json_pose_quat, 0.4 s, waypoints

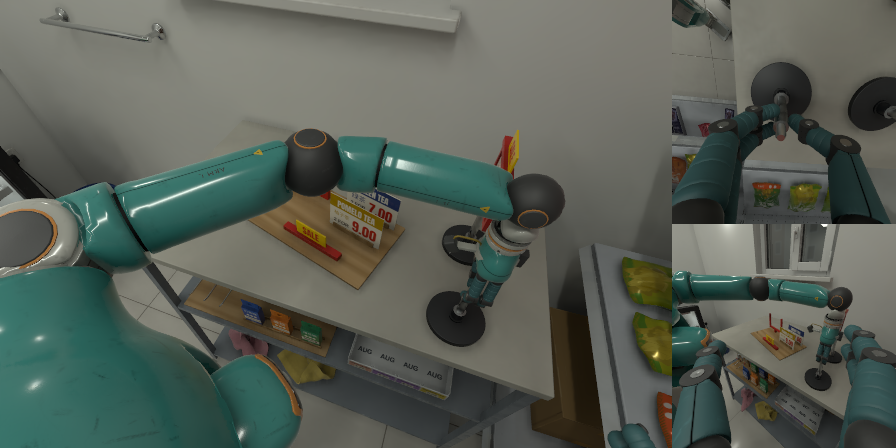R 321 -196 1171, 33 94 -7, 94 -33 8, 126, tips 0 -75 146, 12 74 147, -12 74 147. L 565 -6 942, 0 2 -100, 79 62 2, 9, tips 0 13 145, 12 -13 147, -12 -13 147. Base. Camera 177 -114 1487, 38 53 -76, 82 -57 1
{"right": {"position": [0.321, -0.196, 1.171], "rotation": [0.369, -0.580, -0.447, -0.573], "gripper": 0.126, "thumb": [0.000, -0.075, 0.146], "index": [0.012, 0.074, 0.147], "middle": [-0.012, 0.074, 0.147]}, "left": {"position": [0.565, -0.006, 0.942], "rotation": [0.002, -0.436, -0.900, -0.010], "gripper": 0.009, "thumb": [0.000, 0.013, 0.145], "index": [0.012, -0.013, 0.147], "middle": [-0.012, -0.013, 0.147]}, "base": [0.000, 0.000, 0.000]}

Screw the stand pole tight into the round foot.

{"right": {"position": [0.321, -0.195, 1.171]}, "left": {"position": [0.565, -0.007, 0.940], "rotation": [0.003, -0.618, -0.786, -0.007], "gripper": 0.000, "thumb": [0.000, -0.015, 0.129], "index": [0.012, 0.010, 0.136], "middle": [-0.012, 0.010, 0.135]}, "base": [-0.001, 0.000, 0.000]}
